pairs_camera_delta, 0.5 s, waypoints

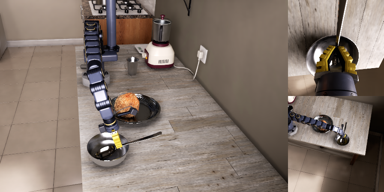R -98 177 993, 26 87 42, 22 37 -90, 0. Camera 730, 5 -86 -51

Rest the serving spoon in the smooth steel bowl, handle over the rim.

position x=+1 y=-9 z=-2 rotation rx=+0.0 ry=-0.4 rz=-0.3 grip=+27
